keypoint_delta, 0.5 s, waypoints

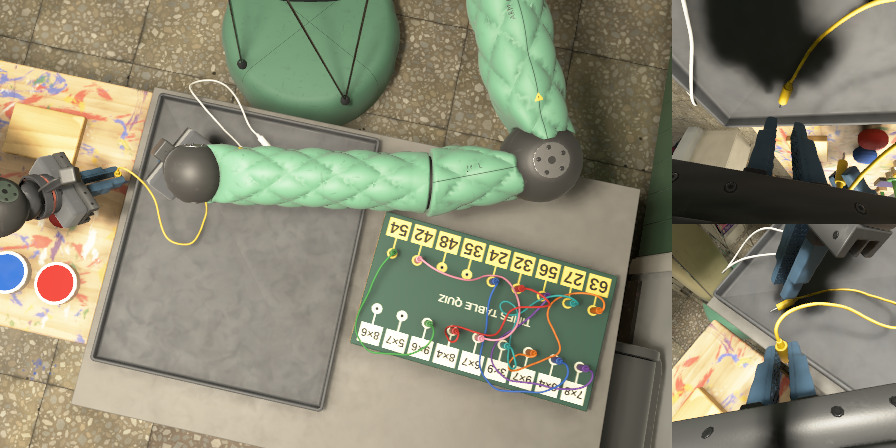R -386 1050 214, 53 77 37, 57 0 -82, 11. L -297 1070 255, -42 85 32, -61 0 -80, 16. Base. Camera 1137, 0 99 13, 100 0 0

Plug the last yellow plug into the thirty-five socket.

R500499501507502489495502506 L499545502501500507504500505 B500500500
